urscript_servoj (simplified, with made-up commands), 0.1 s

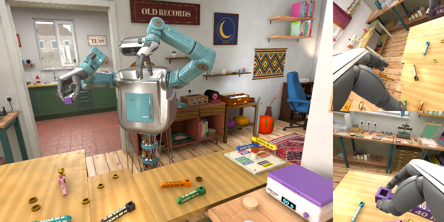R joints 98 -4 -62 57 28 -101 114, 655 -19 419, 48 28 -83, 50 -87 0, 11, tips 15 27 124, 15 63 125, 7 45 63. L joints 125 48 -77 101 87 -99 52, 469 228 495, 0 0 -100, -100 0 0, 96, tips 15 12 123, 21 -106 124, 4 -106 125. Torso joints 383. Base. Camera 1231 601 559, -90 -34 -26, -34 94 -3
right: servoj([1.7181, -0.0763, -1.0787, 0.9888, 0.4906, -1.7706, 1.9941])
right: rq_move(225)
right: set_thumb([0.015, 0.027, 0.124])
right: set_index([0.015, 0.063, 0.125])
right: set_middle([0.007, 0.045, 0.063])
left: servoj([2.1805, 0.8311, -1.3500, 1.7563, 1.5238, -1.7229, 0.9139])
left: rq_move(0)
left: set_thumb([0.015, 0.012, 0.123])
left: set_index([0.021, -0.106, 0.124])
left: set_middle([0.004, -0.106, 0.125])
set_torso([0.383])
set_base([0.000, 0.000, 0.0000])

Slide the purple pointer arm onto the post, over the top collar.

right: servoj([1.7189, -0.0776, -1.0793, 0.9906, 0.4902, -1.7737, 1.9955])
right: rq_move(255)
right: set_thumb([0.017, 0.045, 0.119])
right: set_index([0.018, 0.046, 0.120])
left: servoj([2.1809, 0.8352, -1.3487, 1.7601, 1.5251, -1.7229, 0.9142])
set_base([-0.017, 0.027, 0.0096])
